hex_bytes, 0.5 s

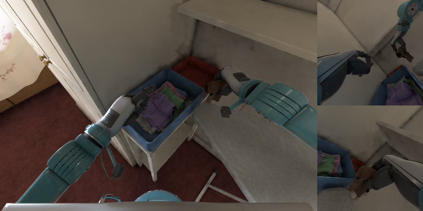R 210 370 343, -4 91 40, -10 -41 91, 12, tips 15 33 125, 21 61 126, 4 61 126. L -47 344 251, 46 58 67, -33 82 -47, 0, tips 32 -78 94, 29 -110 121, 5 -40 64. Base. Head 0 54. Camera 1351, 0 81 58, 100 0 0

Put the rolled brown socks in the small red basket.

800800800800800800FFF800800800800800800800800800800800800800800800FFF80080080080080080080080080081C849883800800
